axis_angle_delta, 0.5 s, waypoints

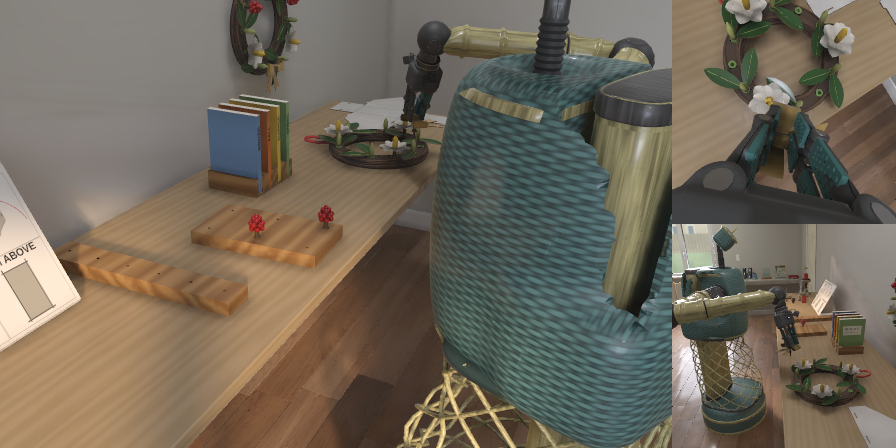R 678 -475 179, 34 -17 -92, -45 -89 0, 21. Base. Camera -456 965 684, 64 -64 -43, -70 -71 2

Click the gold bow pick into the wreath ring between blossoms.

position: 6.5 -11.2 -1.2; rotation: -0.01 0.01 -1.00 31.1; gripper: 0.0
base: 0.0 0.0 0.0
